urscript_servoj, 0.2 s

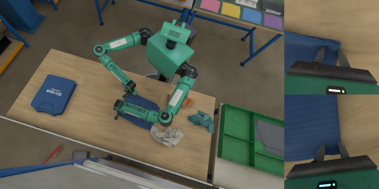R joints 89 22 -108 116 80 -74 75, 438 -29 823, 0 0 -100, 36 -93 0, 41. L joints 88 18 -106 85 89 -73 89, 618 35 822, 1 0 -100, 37 -93 0, 42. Torso joints 596. Base. Camera 786 351 2123, -31 -22 -93, -72 69 8
servoj([1.5448, 0.3866, -1.8888, 2.0267, 1.3917, -1.2897, 1.3053]) # right
rq_move(159) # right
servoj([1.5382, 0.3125, -1.8449, 1.4805, 1.5544, -1.2801, 1.5520]) # left
rq_move(158) # left
set_torso([0.596])
set_base([0.000, 0.000, 0.0000])

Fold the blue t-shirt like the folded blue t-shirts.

servoj([1.5398, 0.3849, -1.8917, 2.0224, 1.3874, -1.2872, 1.3042]) # right
rq_move(160) # right
servoj([1.5332, 0.3119, -1.8464, 1.4770, 1.5515, -1.2766, 1.5503]) # left
rq_move(159) # left
